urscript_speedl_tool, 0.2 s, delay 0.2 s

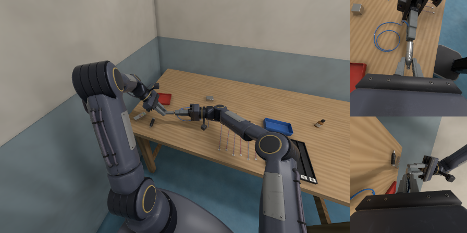R 12 529 516, -98 15 15, -18 -95 -24, 7. L -64 534 527, 63 77 -9, -15 0 -99, 19. Camera 643, 0 73 68, 100 0 0

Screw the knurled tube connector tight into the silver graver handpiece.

speedl(in_tool([0.000, 0.000, 0.000, 0.00, 0.02, 2.09]), a=5) # right
rq_move(255) # right
speedl(in_tool([0.000, 0.000, 0.000, 0.00, 0.00, 0.00]), a=5) # left
rq_move(255) # left
